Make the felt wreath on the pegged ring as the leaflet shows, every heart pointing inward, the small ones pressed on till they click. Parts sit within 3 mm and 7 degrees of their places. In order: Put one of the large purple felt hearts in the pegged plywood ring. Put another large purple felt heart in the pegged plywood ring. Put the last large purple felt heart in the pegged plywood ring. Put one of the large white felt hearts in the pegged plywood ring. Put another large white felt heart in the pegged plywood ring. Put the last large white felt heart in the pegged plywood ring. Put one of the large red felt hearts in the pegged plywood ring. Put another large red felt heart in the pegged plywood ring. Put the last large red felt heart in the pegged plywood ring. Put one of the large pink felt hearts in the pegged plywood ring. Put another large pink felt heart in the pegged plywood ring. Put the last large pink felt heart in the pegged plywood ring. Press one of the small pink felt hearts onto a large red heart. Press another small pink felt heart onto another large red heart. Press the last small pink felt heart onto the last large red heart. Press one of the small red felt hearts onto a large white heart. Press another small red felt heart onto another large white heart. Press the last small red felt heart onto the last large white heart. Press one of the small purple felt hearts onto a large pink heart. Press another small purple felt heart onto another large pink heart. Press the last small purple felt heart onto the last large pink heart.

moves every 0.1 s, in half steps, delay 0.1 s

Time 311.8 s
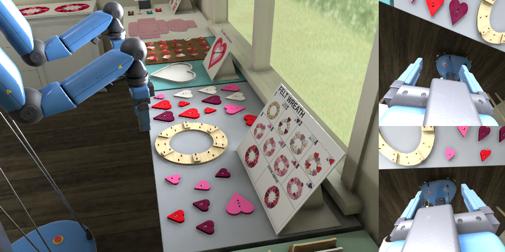C532 R458644484500600500531500405094e390606447 L426639581500600500532500405094e357606548

hold
B501500500
B504501501
B507503502
B511504502
B515505502
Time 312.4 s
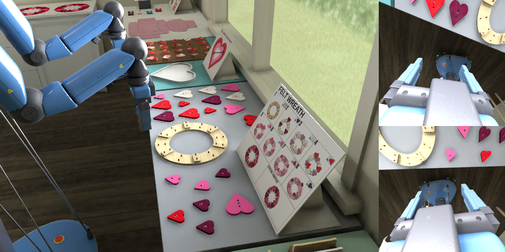C532 R459643486500600500532500405094e393606449 L427639582500600500532500405094e360606550

B518506503
B521507504
B524508505
B526509506
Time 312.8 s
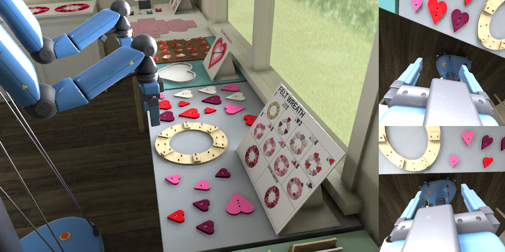C532 R467644493500600500533500405094e401606456 L433639589500600500533500406094e367606556

B528510506
B531511506
B533512506
B534512506
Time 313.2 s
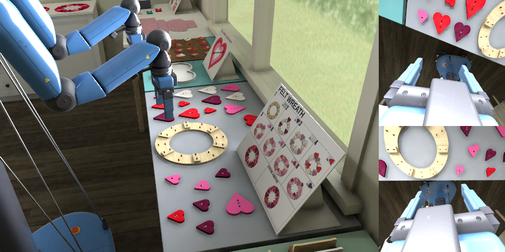C532 R477643504500600500534500406094e413606466 L442639599500600500535500406094e376606566

B535512507
B536512507
B535512507
B536513507
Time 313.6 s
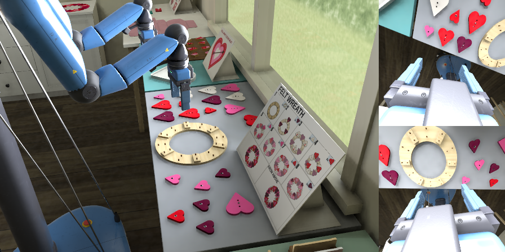C532 R490644517500600500536500407094e426606478 L453639612500600500537500407094e388606577

B536513507
B535512507
B533511507
B532511506
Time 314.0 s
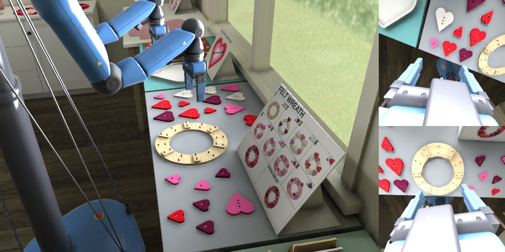C532 R503644532500600500538500408094e440606490 L463639625500600500539500408094e399606588

B530511506
B528510506
B525509505
B523508504
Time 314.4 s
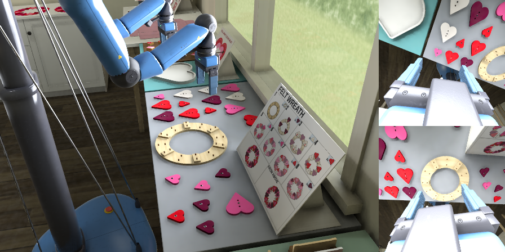C532 R513644543500600500540500408094e450606501 L472639636500600500540500409094e407606598

B520507504
L499498498 B517505504
B513504503
B510503502
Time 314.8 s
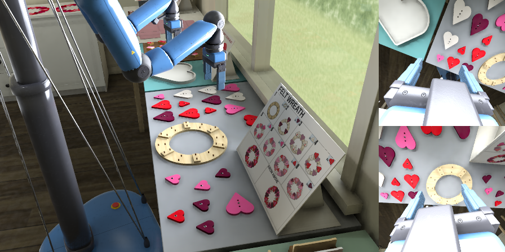C532 R519644551500600500541500409094e456606507 L477639644500600500542500409094e413606604

B507503501
hold
hold
hold
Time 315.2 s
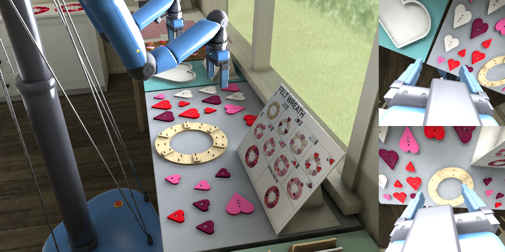C532 R521644553500600500541500409094e458606508 L478639646500600500542500409094e414606605

hold
hold
hold
hold
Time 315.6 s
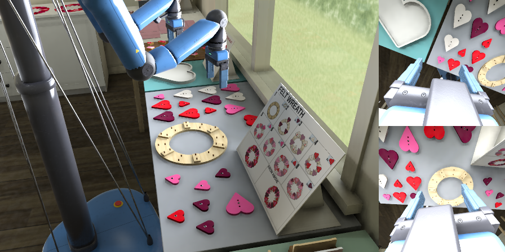C532 R521644553500600500541500409094e458606508 L478639645500600500542500409094e414606605

hold
hold
hold
R499502498 L499500498
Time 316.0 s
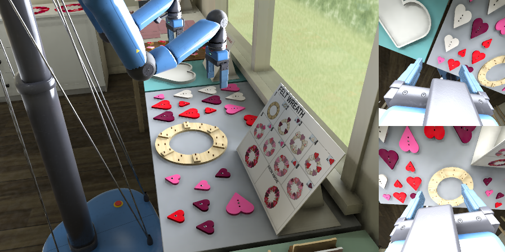C532 R521644553500600500541500409094e458606508 L478639645500600500542500409094e414606605

R500510500e500510500 L500510500e500510500
R500522500e500522500 L500522500e500522500
R500532500e500534500 L500532500e500534500
R500542500e500540500 L500542500e500540500
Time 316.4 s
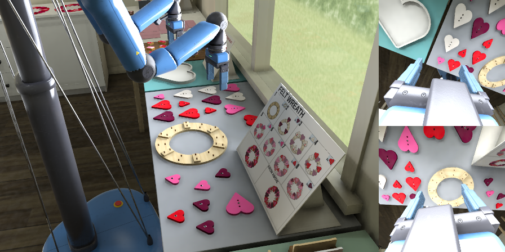C532 R521647553500600500541500409094e457610508 L478643645500600500542500409094e414610605

R500552500e499542498 L500552500e497542499
R500546500e499540498 L500548500e497540499
R500538500e500540500 L500540500e500540500
R500536500e500540500 L500536500e500540500
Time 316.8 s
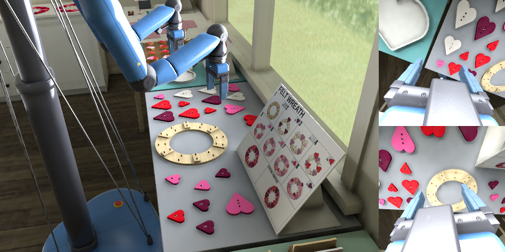C532 R521657553500600500541500409094e457617508 L478653645500600500542500409094e413617605

R500538500e500540500 L500538500e500540500
R500540500e500540500 L500540500e500540500
R500540500e500540500 L500540500e500540500
R500538500e500540500 L499538498e500540500
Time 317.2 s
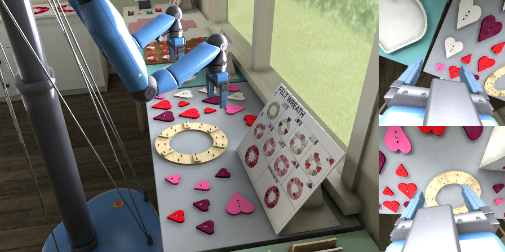C532 R521667553500600500541500409094e457628508 L478663645500600500542500409094e414628605

R500538500e500540500 L499538498e500540500
R500538500e500540500 L500538500e500540500
R497538499e500540500 L498538501e500540500
R497538499e500540500 L498538501e500540500
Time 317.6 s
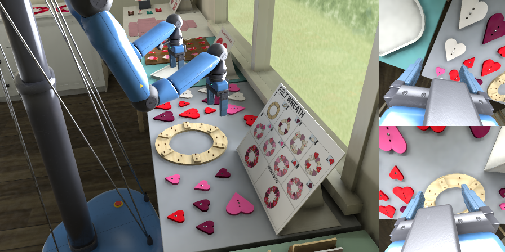C532 R521676553500600500541500409094e457638508 L478671645500600500542500409094e413638605

R500534500e501540502 L500534500e501540502
R500522500e504536502 L500522500e504536502
R500510500 L500510500
R500502500 L500502500
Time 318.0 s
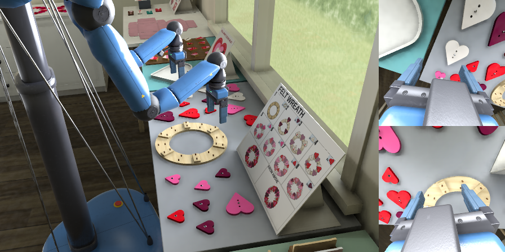C532 R521682553500600500541500409094e458644508 L478678645500600500542500409094e414644605

hold
hold
hold
R512512500500514500500
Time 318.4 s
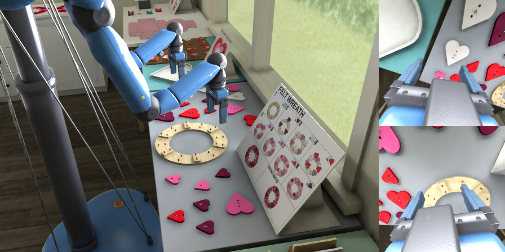C532 R521682553500600500541500409094e458644508 L478678645500600500542500409094e414644605

R528522500500532500500
R549516497500556500500
R570506494500580500500
R579500489500592500500
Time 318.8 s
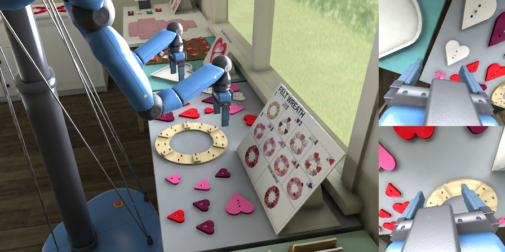C532 R529685552500600500509500400094e465641511 L478678645500600500542500409094e414644605

R579498484500594500500
R576498479499592498500
R574498473499592498500
R573498467501592497500
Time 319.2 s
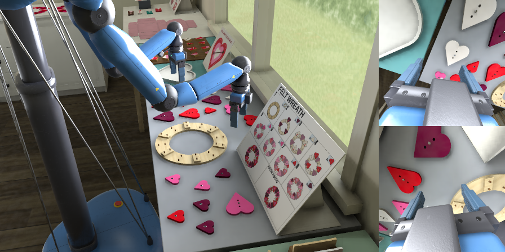C532 R545685549499600500448499414094e475636513 L478678645500600500542500409094e414644605

R571500463502592499500
R566510459500592500500
R562518455499588498500
R544522465499566498500
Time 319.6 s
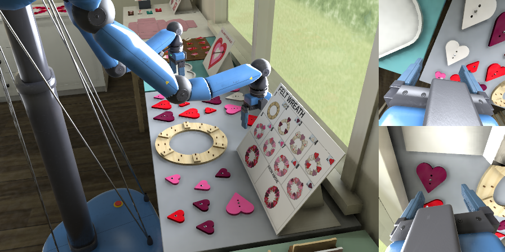C532 R562687540499600500402499478094e489627511 L478678645500600500542500409094e414644605

R525522479499540498500
R510516490499518498500
R503508498
R500504500502500499500
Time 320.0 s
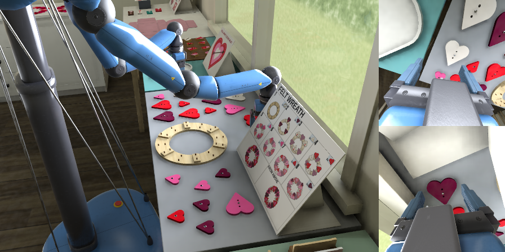C532 R568691536500600500400500505094e492625511 L478678645500600500542500409094e414644605

R498502501
R498500501500500500500
hold
R500502500
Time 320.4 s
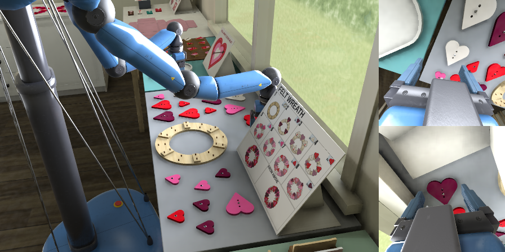C532 R567692536500600500400500505094e492625511 L478678645500600500542500409094e414644605

R499518498500498500500
R495534496500496500500
R496532498
R499522498500500500488
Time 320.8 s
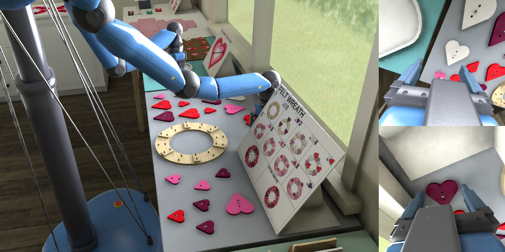C532 R567697535500600500400500503094e492625511 L478678645500600500542500409094e414644605

R500510500
hold
hold
hold
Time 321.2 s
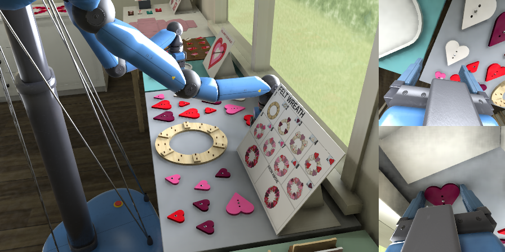C532 R567699535500600500400500504084e493624511 L478678645500600500542500409094e414644605

hold
hold
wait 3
R500484500
R498466501500496500500
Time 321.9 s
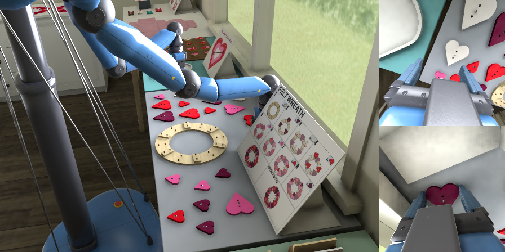C532 R567699535500600500400500504082e493624511 L478678645500600500542500409094e414644605

R492454509500486500500
R479450519500470500500
R460456535500440500500
R440470544500414500500
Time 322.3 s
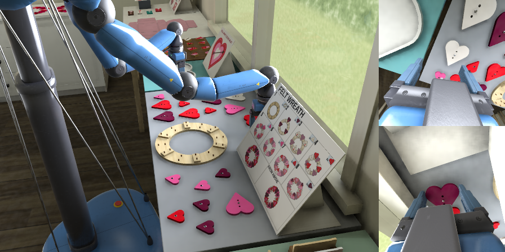C532 R564688538500600500401500485082e487629511 L478678645500600500542500409094e414644605

R426486540500402500500
R418496527500400500500
R416500507499402503500
R415502489499402503500
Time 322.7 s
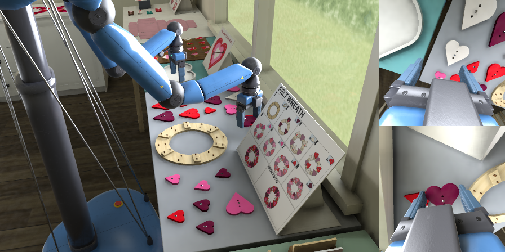C532 R547685546501600500437500422082e473638511 L478678646500600500542500409094e414644605

R419510473500400500500
R427518462500406500500
R448524466499430503500
R470524476499456503500
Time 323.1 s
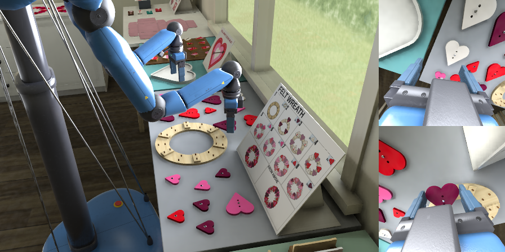C532 R532687540501600500498500400082e461644505 L478678645500600500542500409094e414644605

R489518488500480500500
R496512498
R500504500
hold
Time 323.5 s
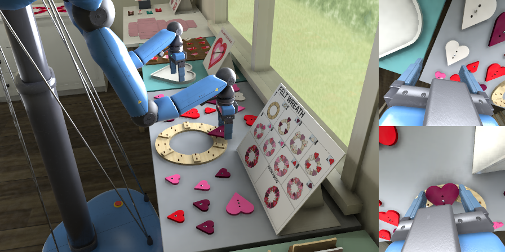C532 R528691537500600500518500402082e457646502 L478678645500600500542500409094e414644605

hold
hold
R500510500
R498520501
R498518501498502501500
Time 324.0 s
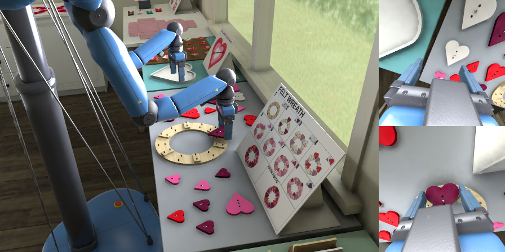C532 R528693537500600500518500402082e456646502 L478678645500600500542500409094e414644605

R500510500
R500506500
R500506500
R500506500
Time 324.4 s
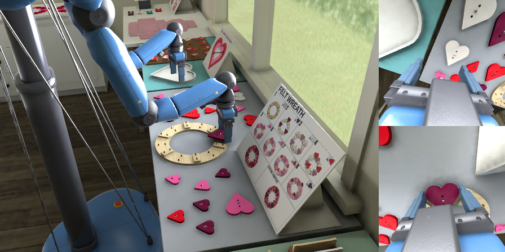C532 R528695537500600499517499401082e457646503 L478678645500600500542500409094e414644605

R500506500502500499508
hold
hold
hold
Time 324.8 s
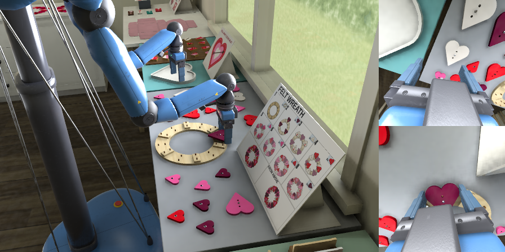C532 R528696537500600500517500401084e456646502 L478678645500600500542500409094e414644605

hold
hold
R500482500
R497462502
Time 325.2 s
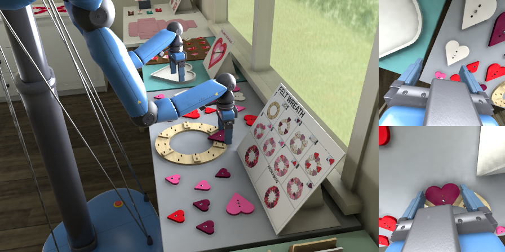C532 R528696537500600500517500401090e456646502 L478678645500600500542500409094e414644605

R485452511
R470452524500498500504
R444468547
R420486565
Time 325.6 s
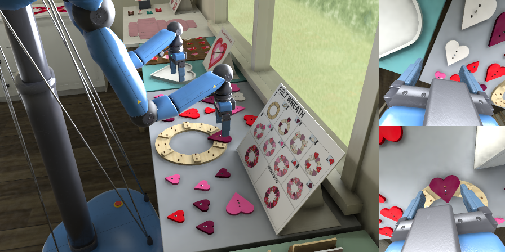C532 R523686541501600500518500402090e454646503 L478678645500600500542500409094e414644605

R410496573499498503500
R406500573
R409500574
R409500574500498500500
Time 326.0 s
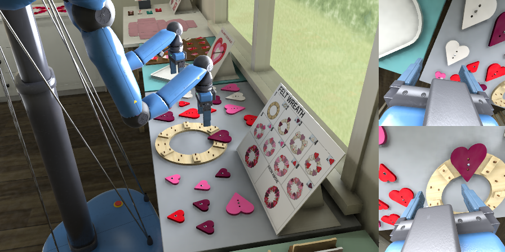C532 R503685557500600499519499402094e446647505 L478678646500600500542500409094e414644605

R409500574
R409502574501498502500
R407510575
R412520572503498501500
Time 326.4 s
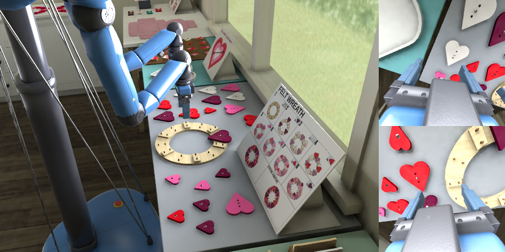C532 R482685574500600499520499402094e443647508 L478678645500600500542500409094e414644605

R434524554
R461524532
R483518514
R496510505
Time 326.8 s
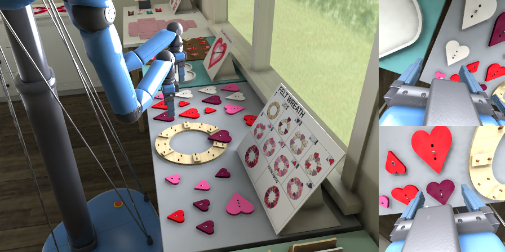C532 R470690583500600500521499402094e441647511 L478678646500600500542500409094e414644605

hold
hold
hold
R500520500
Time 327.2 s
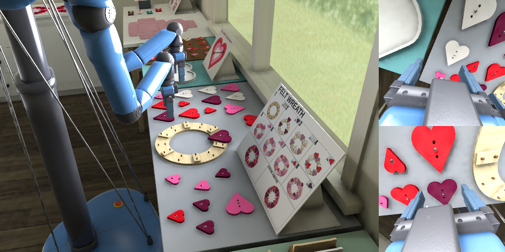C532 R470691584500600500521500402094e441647511 L478678645500600500542500409094e414644605

R500540500
R500536500
R500522500500500500488
R500510500
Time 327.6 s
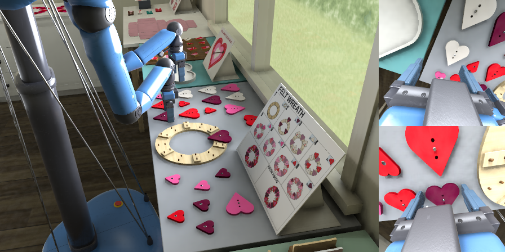C532 R470698584500600500521500402094e441647510 L478678645500600500542500409094e414644605

hold
R499500498
hold
hold
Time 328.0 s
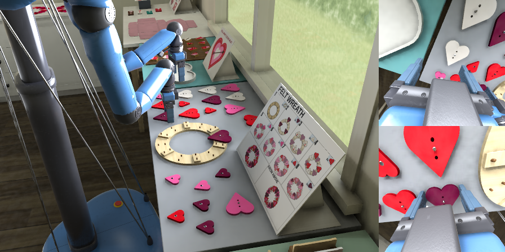C532 R470699584500600500521500402082e440647510 L478678645500600500542500409094e414644605

hold
hold
R500486500
R500468500
R500456500
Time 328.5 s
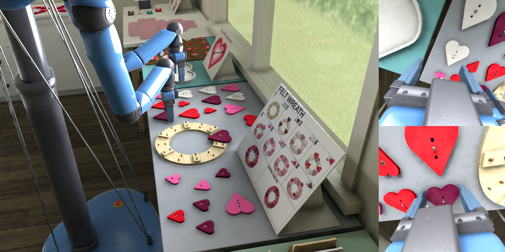C532 R470695584500600500521500402082e441647510 L478678645500600500542500409094e414644605

R499454498500502500500
R503456485500512500500
R505464465498526501500
R510480429498550501500
